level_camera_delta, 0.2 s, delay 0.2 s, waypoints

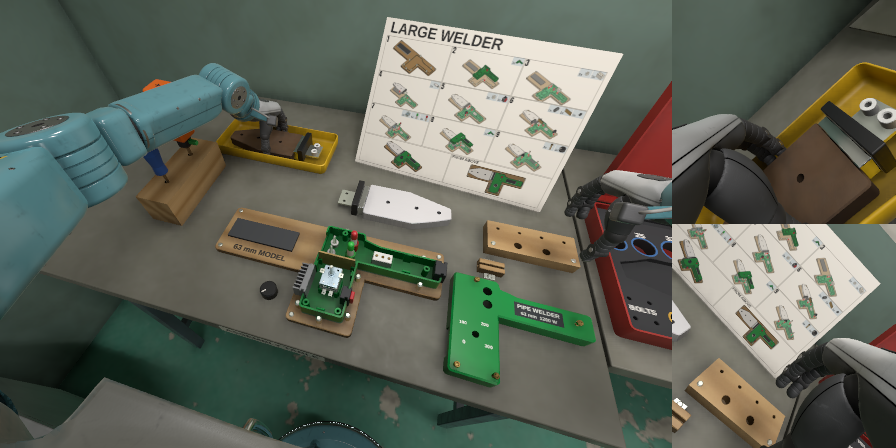R 366 361 256, 0 100 0, 28 0 96, 64, tips 15 7 124, 24 86 126, 6 87 126. L -154 480 613, 2 100 1, -28 2 -96, 78, tips 15 0 126, 24 -93 126, 7 -93 125. Base. Head 16 53. Camera 1264, 0 80 60, 100 0 0

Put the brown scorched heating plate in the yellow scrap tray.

R501500499500500501501t500499500i500501500 L501497500500500501485t503456496i498525499m499524496 B500501500 E500500
